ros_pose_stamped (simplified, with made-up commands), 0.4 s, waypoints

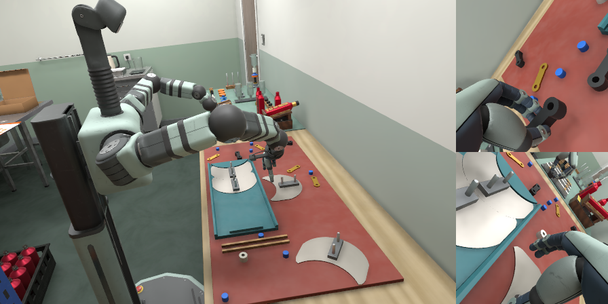R 542 -53 874, 1 0 -100, 18 98 0, 79, tips 12 -6 104, 20 85 105, 6 85 106, -8 34 55. L 529 352 873, 0 0 -100, -96 27 0, 10, tips 13 -27 104, 20 -50 105, 6 -49 105, -8 -34 50. Base. Camera 181 -954 1434, 21 88 -43, 96 -28 -10
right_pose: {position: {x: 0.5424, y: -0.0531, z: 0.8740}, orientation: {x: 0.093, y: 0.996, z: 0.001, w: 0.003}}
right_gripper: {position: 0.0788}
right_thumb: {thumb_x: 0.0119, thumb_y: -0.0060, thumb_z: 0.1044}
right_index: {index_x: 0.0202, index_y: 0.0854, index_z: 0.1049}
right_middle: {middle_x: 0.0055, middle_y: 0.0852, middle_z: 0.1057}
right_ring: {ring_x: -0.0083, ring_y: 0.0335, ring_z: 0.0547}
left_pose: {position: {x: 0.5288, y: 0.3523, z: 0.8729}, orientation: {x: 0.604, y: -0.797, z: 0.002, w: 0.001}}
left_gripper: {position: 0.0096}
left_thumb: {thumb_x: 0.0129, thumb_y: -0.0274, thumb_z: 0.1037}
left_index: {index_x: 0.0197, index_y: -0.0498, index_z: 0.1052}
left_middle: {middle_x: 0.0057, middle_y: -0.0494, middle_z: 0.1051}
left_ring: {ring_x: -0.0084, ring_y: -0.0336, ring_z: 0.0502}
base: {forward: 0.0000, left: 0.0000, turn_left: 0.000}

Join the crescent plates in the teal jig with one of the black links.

right_pose: {position: {x: 0.5991, y: -0.0713, z: 0.8691}, orientation: {x: 0.096, y: 0.995, z: 0.002, w: -0.003}}
right_gripper: {position: 0.0789}
right_thumb: {thumb_x: 0.0129, thumb_y: -0.0070, thumb_z: 0.1044}
right_index: {index_x: 0.0201, index_y: 0.0854, index_z: 0.1049}
right_middle: {middle_x: 0.0055, middle_y: 0.0850, middle_z: 0.1058}
right_ring: {ring_x: -0.0084, ring_y: 0.0335, ring_z: 0.0553}
left_pose: {position: {x: 0.5008, y: 0.2648, z: 0.8900}, orientation: {x: 0.601, y: -0.799, z: 0.001, w: 0.001}}
left_gripper: {position: 0.0000}
left_thumb: {thumb_x: 0.0146, thumb_y: -0.0414, thumb_z: 0.0984}
left_index: {index_x: 0.0183, index_y: -0.0420, index_z: 0.1020}
left_middle: {middle_x: 0.0050, middle_y: -0.0415, middle_z: 0.1017}
left_ring: {ring_x: -0.0084, ring_y: -0.0347, ring_z: 0.0481}
base: {forward: -0.0006, left: -0.0003, turn_left: 0.000}
